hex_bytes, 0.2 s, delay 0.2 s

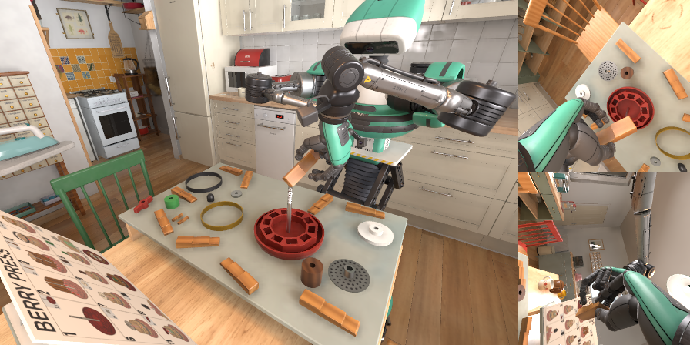R 142 222 539, -71 46 -53, 25 -55 -80, 3, tips 14 35 124, 23 53 126, 5 54 125, -10 42 56, -22 42 51. L 105 237 499, -43 66 61, -65 -70 30, 35, tips 15 -21 125, 24 -72 126, 6 -72 126, -10 -41 64, -22 -39 58. Base. Camera 595, -1 45 89, 100 3 0

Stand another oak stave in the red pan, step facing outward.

7D37F383088182788FFFF8008008008008008008008008008008008008008008008897517898BF7B093EA1E80080080080080080080080080080080D80A800800800800800800
